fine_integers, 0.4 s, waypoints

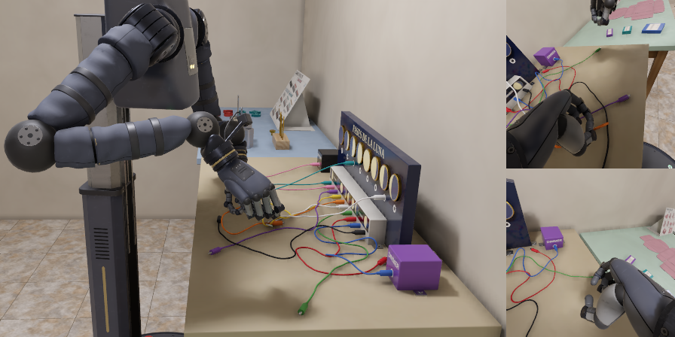R 335 -330 152, 22 26 -94, 77 -64 0, 10, tips 17 29 107, 18 65 107, 7 43 74, -10 40 66, -21 39 59. L 244 -101 58, -27 -22 -94, -77 64 7, 0, tips 16 -42 107, 19 -51 108, 7 -45 63, -10 -43 56, -22 -42 51. Base. Camera 375 -1306 558, -6 95 -30, 100 8 2
33500,-32962,15235,-26805,-12499,-4756,992,1720,2923,10658,1754,6484,10749,667,4346,7382,-969,4036,6616,-2097,3929,5915,24356,-10063,5782,12066,-25238,1231,0,1629,-4175,10694,1920,-5113,10813,672,-4499,6251,-1001,-4290,5624,-2203,-4186,5122,0,0,0

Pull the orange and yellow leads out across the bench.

33503,-32956,15235,-26806,-12499,-4756,965,1655,2933,10660,1757,6458,10738,665,4312,7347,-972,4040,6632,-2145,3925,5848,28141,-8523,5859,11089,-26054,983,23,1733,-3322,10685,1774,-6069,10753,672,-4298,7069,-999,-4026,6242,-2146,-3974,5581,15,0,-2
